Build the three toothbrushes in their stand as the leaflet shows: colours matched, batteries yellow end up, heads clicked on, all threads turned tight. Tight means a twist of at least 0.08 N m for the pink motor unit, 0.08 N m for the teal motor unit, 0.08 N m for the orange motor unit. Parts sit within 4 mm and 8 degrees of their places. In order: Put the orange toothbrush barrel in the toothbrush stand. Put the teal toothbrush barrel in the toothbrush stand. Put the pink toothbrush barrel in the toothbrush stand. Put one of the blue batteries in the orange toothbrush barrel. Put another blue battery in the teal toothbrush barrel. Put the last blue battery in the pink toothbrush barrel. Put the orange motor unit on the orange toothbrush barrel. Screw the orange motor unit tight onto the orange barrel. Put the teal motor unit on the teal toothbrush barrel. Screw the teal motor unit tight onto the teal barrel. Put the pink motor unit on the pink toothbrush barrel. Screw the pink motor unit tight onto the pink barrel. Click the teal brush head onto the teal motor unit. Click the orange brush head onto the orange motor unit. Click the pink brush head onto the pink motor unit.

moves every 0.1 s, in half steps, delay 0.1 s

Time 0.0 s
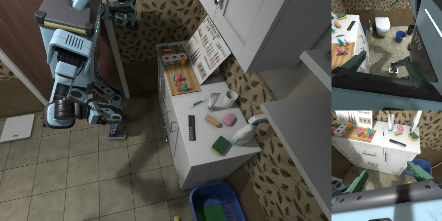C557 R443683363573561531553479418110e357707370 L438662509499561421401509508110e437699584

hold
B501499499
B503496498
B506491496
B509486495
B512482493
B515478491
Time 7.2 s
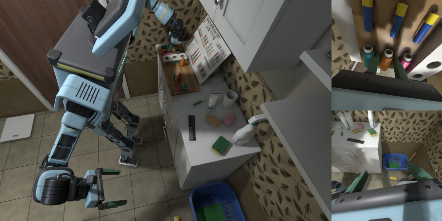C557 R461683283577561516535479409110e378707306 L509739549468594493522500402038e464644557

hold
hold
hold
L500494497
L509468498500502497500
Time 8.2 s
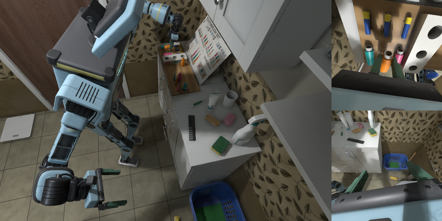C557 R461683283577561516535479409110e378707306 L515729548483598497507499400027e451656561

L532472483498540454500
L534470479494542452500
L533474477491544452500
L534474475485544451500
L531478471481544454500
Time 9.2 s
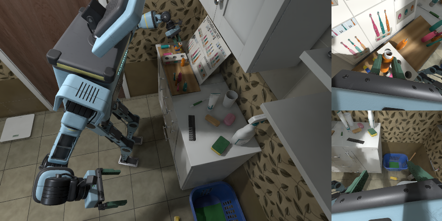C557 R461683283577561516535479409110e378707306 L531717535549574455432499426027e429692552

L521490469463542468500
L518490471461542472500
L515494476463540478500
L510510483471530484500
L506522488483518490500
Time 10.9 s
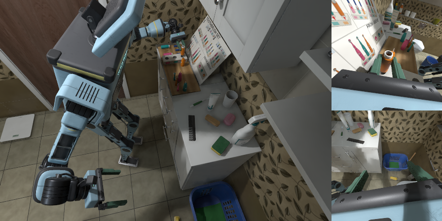C557 R461683283577561516535479409110e378707306 L537719526536534413408500462027e446702545

L503510500
L502510499
L502512499498500501500
L503512500
L503512500
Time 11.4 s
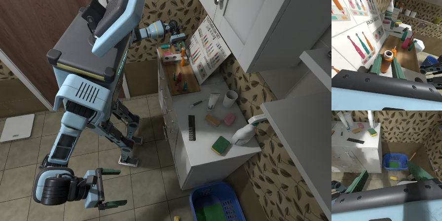C557 R461683283577561516535479409110e378707306 L537722526536534413408500462027e446703544

L500512500
L500510500
L500510500
L500510500
L500512500
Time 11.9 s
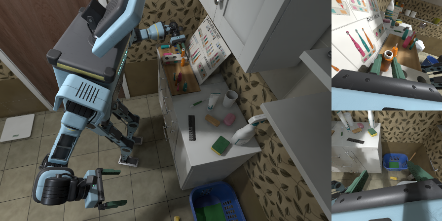C557 R461683283577561516535479409110e378707306 L538725526536534413407500462027e447704543

L500512500
L500512500
L500512500
L500512500
L500510500
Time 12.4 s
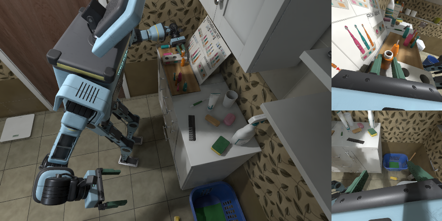C557 R461683283577561516535479409110e378707306 L538728526536534413408500462027e448705542

L500508500
hold
hold
L501500502500500500500
hold
hold
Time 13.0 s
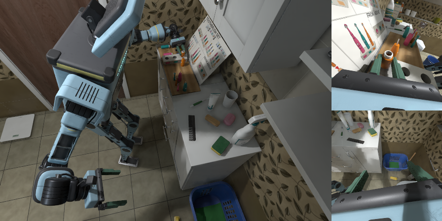C557 R461683283577561516535479409110e378707306 L538729526536533413407500462027e448705542

hold
L500500500
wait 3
L500500500500500500513
hold
hold
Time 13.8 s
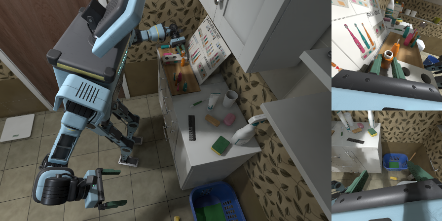C557 R461683283577561516535479409110e378707306 L538729526536533413407500462033e448705542

hold
L498500501
L493488518501498502500
L485476539504496502500
L479476548515488506500
L479486546525476514500
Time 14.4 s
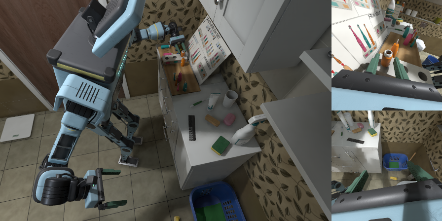C557 R461683283577561516535479409110e378707306 L536726530537535414408500461040e446703544

L482496539533466520500
L483502533537462522500
L481506532536462525500e443470518
L481508532534460529500
L480508533531460531500
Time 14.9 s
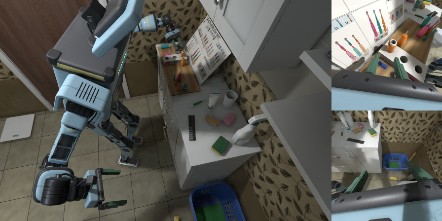C557 R461683283577561516535479409110e378707306 L531725541549565442424500435040e430694551

L478506534528460534500
L475504534526460538500
L473504533525460539500
L471504532520458540500
L470502530517458542500
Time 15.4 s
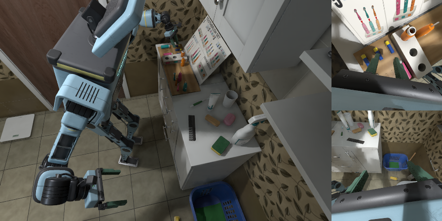C557 R461683283577561516535479409110e378707306 L524727550538591480454500411040e427682557

L469502529514460545500
L468500527511460544500
L468500524508460544500
L468498524505460546500
L468496521502462546500
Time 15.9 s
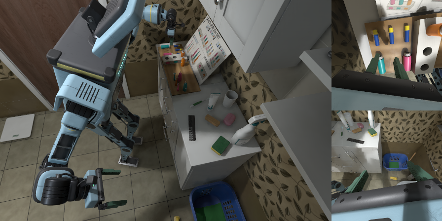C557 R461683283577561516535479409110e378707306 L516727558502600499491499400040e438669561

L470496520498462544500
L476512515497470532500
L484530509497482520500
L491528504498492511500
hold
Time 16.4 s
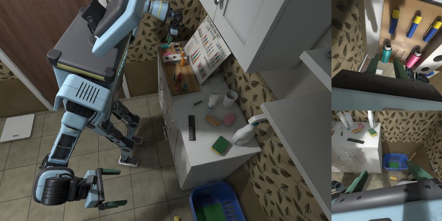C557 R461683283577561516535479409110e378707306 L509730562469595493521500402040e452655561

hold
hold
L495520496499500498500
L491538494
L490544497
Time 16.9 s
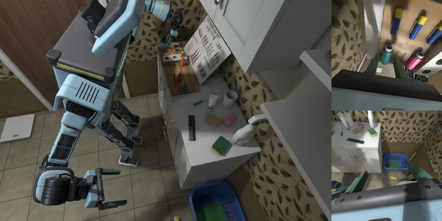C557 R461683283577561516535479409110e378707306 L508733562468594493522500402040e454653560

L493536498
L494520499
L497506500500498500460
hold
hold
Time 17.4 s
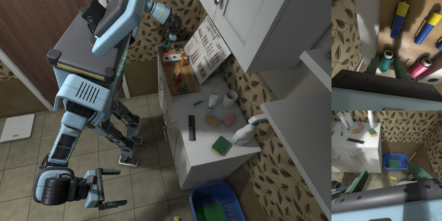C557 R461683283577561516535479409110e378707306 L506740561468594492522500402039e457652560

hold
L503494498499502498500
L510468497499504496500
L516442495501506492500
L519450486503518478500
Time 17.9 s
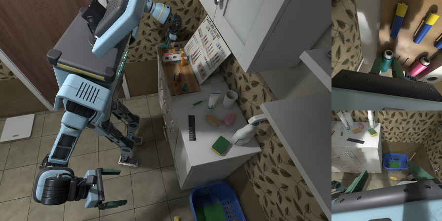C557 R461683283577561516535479409110e378707306 L507737561469595493521499402026e454653560

L521470474504532462500e422580503
L521480469502540453500e419578496
L522480466500542450500
L523480460495540451500
L521480459491540452500
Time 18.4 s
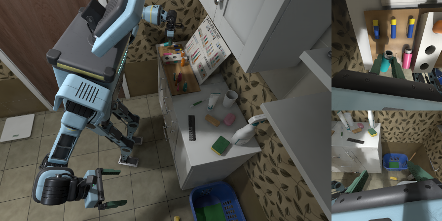C557 R461683283577561516535479409110e378707306 L513728555502600499492499400026e435672560

L520478457487542452500
L519476456482542453500
L519476453478540454500
L519478453476540455500
L517478452473540458500
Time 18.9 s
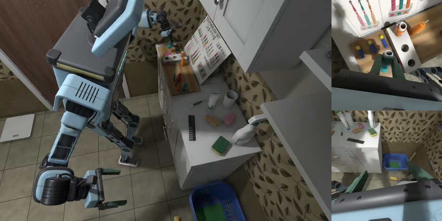C557 R461683283577561516535479409110e378707306 L519722543541588478455499411026e420688553

L514478452470542460500
L511482452467542463500
L508486451463542465500
L507494452461540469500
L506500458462538473500
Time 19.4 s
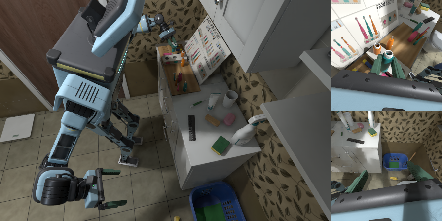C557 R461683283577561516535479409110e378707306 L522717530553558438424499435026e420700545

L501516469471528482500
L500526480482518489500
L500520490
L500508497
hold
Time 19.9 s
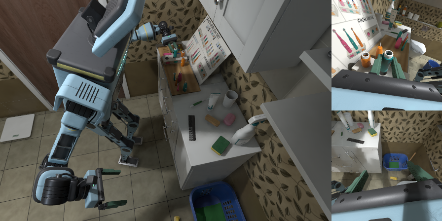C557 R461683283577561516535479409110e378707306 L523720522544533416411500454026e427707541

L500500500500500500500
L500500500
L498504501
L498510504
L498512504
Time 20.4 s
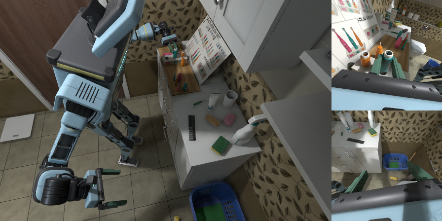C557 R461683283577561516535479409110e378707306 L523721522544533416411500454026e427707541

L500512503
L498510501
L498510501
L500512503
L500512503
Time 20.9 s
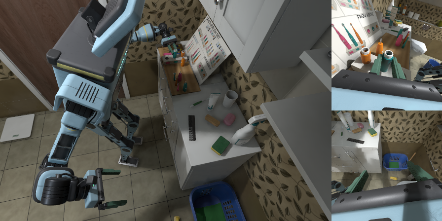C557 R461683283577561516535479409110e378707306 L522725523543533416411500454026e427708540

L498510501
L500510500
L500512500
L500512500
L500512500
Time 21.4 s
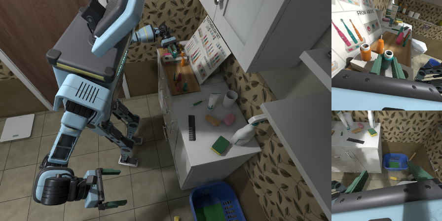C557 R461683283577561516535479409110e378707306 L522728523543533416411500454026e427709539

L500510500
L500510500
L500508500
hold
L500508500
hold
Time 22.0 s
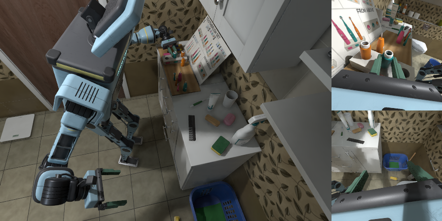C557 R461683283577561516535479409110e378707306 L522729523544532416411500454026e428709539

L500500500500500500500
hold
hold
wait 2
L501502502500500500513
hold
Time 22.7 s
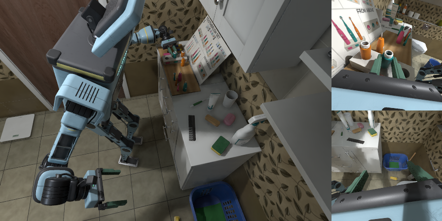C557 R461683283577561516535479409110e378707306 L522729523544532416411500454026e427709539

L500500500
hold
L494494509501500502500
L484480529504502502500
L474478545511506504540
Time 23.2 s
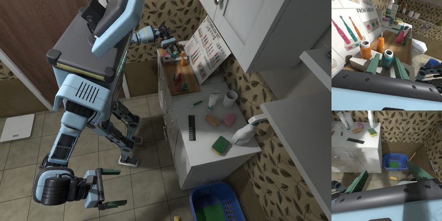C557 R461683283577561516535479409110e378707306 L522729524543533416411499454039e427709539

L463492548523516510540
L459508546535524516540
L460518540542526516532
L465522534542526513500
L472518526534522509500
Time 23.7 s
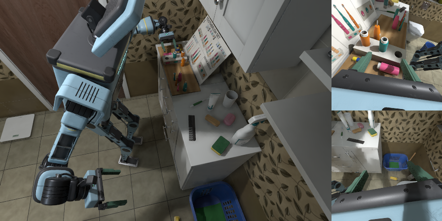C557 R461683283577561516535479409110e378707306 L513728536527556422405500468088e427697549

L483512518522514506500
L492506509
hold
hold
hold
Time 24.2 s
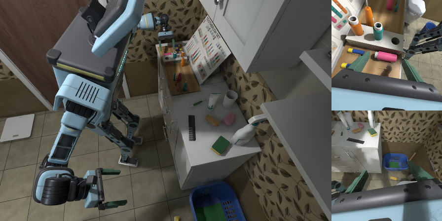C557 R461683283577561516535479409110e378707306 L508731540515570431402500478091e427691552

L504520489
L506540481503500500500
L506542481
L505532484
L503518490
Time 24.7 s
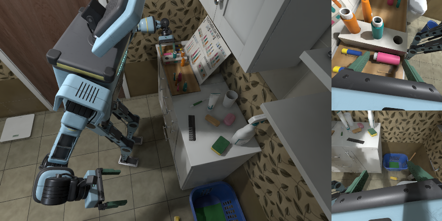C557 R461683283577561516535479409110e378707306 L510738536515571431402500479091e428693551

L500506497
hold
L500500500500498500460
L500500500500498500460
L500500500500500500460
L500500500500500500460
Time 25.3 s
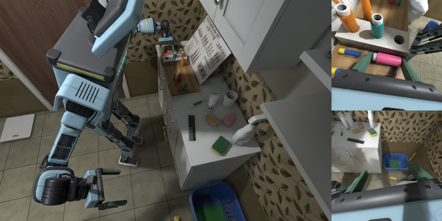C557 R461683283577561516535479409110e378707306 L510740536516571432403500478072e428694550

L500498503500500500490
L496484518500500500490
L492472536500500500490
L489482551
L488502554
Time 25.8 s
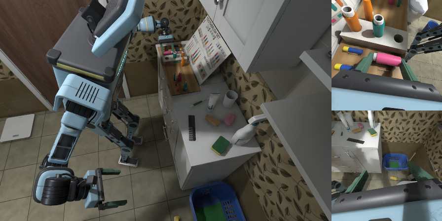C557 R461683283577561516535479409110e378707306 L509736540516571432403500478071e427693551

L493516538
L496522518
L499516506
hold
L500500500
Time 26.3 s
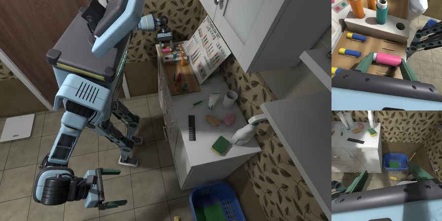C557 R461683283577561516535479409110e378707306 L507739548515571431403500478071e429692552

hold
L500500500500500500517
hold
hold
hold
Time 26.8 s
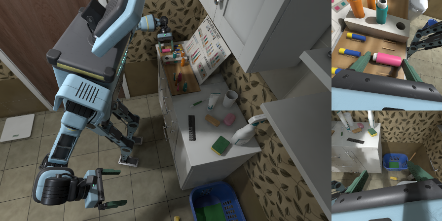C557 R461683283577561516535479409110e378707306 L507739548515571432403500478088e429692552

L500494500
L499466506
L498440511501498502460
L503446510511484504460
L508466507522468506460
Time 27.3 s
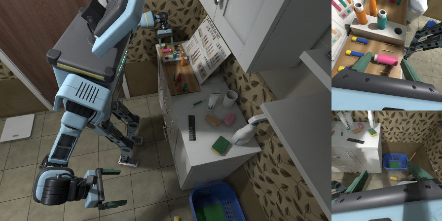C557 R461683283577561516535479409110e378707306 L507731550517572433403500476074e428689553

L511488504528456511471
L514502505531452514500e469498496
L512508506532448519500e479496498
L511506504531448521500
L508506504529448526500
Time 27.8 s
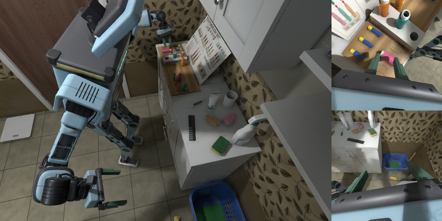C557 R461683283577561516535479409110e378707306 L510730551527590466422499437038e420687553

L508506504526448528500
L505506504523446530500
L504504502519446531500
L500504500515448534500
L499502498512448536500
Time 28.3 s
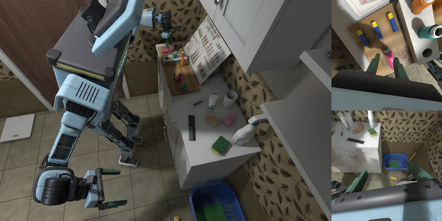C557 R461683283577561516535479409110e378707306 L511731552509599496461500408038e428678558

L499502496509448538500
L501502494506448538500
L500500493502450536500
L500498493500456530500
L501498494498468521500
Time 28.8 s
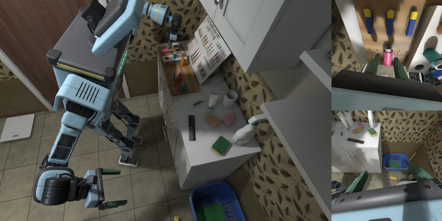C557 R461683283577561516535479409110e378707306 L511731550476597498508500400038e449658561

L500500497498478514500
L500500497
L500500500500498503500
hold
L500500500
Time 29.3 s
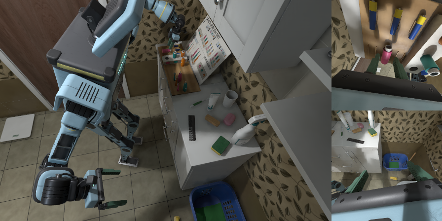C557 R461683283577561516535479409110e378707306 L512731550467594493522500402038e460646559

L499504498
L494518499499500498500
L490536500
L489542498
L490536497
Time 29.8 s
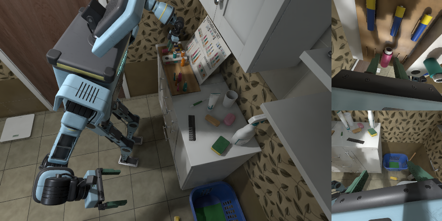C557 R461683283577561516535479409110e378707306 L510736549468594493522500402038e461647559

L496520498
L497506500500500500462
hold
L500500500
hold
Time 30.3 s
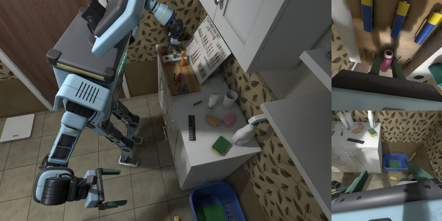C557 R461683283577561516535479409110e378707306 L509740549468594493522500402027e462647558

L503494500
L508468501500502497500
L513444500501506492500
L510452493501516482500e427570520
L504474485503526470500e415600514
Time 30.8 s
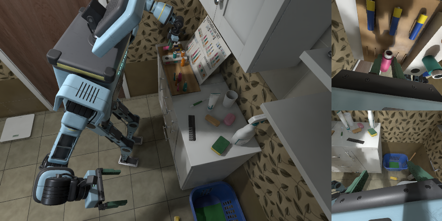C557 R461683283577561516535479409110e378707306 L511732549472596494518499402027e457649560

L501486482502532463500e413610501
L502484479502536456500e407602490
L504480472498538451500
L500480470494540452500
L501480469489540453500
